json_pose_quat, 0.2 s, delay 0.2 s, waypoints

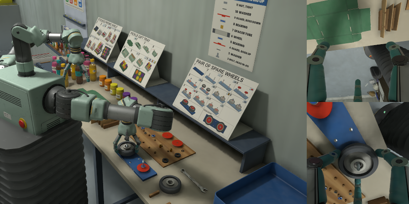R 319 -296 39, 0 0 -100, -11 99 0, 93, tips 0 -54 147, 48 27 147, -47 27 147. L 479 192 250, 0 0 -100, 0 -100 0, 142, tips 0 82 147, 71 -41 147, -71 -41 147. Base. Camera -640 -1026 923, 76 46 -46, 54 -84 4
{"right": {"position": [0.319, -0.296, 0.039], "rotation": [0.001, 0.054, -0.999, 0.000], "gripper": 0.093, "thumb": [0.000, -0.054, 0.147], "index": [0.048, 0.027, 0.147], "middle": [-0.047, 0.027, 0.147]}, "left": {"position": [0.479, 0.192, 0.250], "rotation": [0.001, -1.000, 0.000, 0.001], "gripper": 0.142, "thumb": [0.000, 0.082, 0.147], "index": [0.071, -0.041, 0.147], "middle": [-0.071, -0.041, 0.147]}, "base": [0.000, 0.000, 0.000]}

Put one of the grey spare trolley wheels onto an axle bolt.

{"right": {"position": [0.318, -0.296, 0.038], "rotation": [-0.002, 0.054, -0.999, 0.002], "gripper": 0.103, "thumb": [0.000, -0.060, 0.147], "index": [0.053, 0.030, 0.147], "middle": [-0.052, 0.030, 0.147]}, "left": {"position": [0.478, 0.192, 0.250], "rotation": [0.000, -1.000, 0.000, 0.000]}}
